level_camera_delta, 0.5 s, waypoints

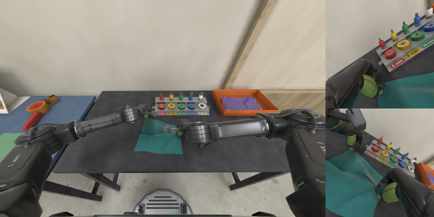R 77 500 295, -15 99 0, 5 0 100, 0, tips 15 40 123, 16 56 124, 7 45 62, -10 43 56, -22 42 51. L -88 529 443, 17 97 17, -7 18 -98, 12, tips 15 -30 123, 15 -69 126, 6 -44 74, -10 -41 66, -22 -39 59. Base. Head 0 46. Camera 1396, 0 72 69, 100 0 0

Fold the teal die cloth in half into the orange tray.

R500500500500500500501t500506498i501495499m500500501r500500500l500500500 L499487495500500500504t499505501i500500500m499500500r500501499l500500500 B500500500
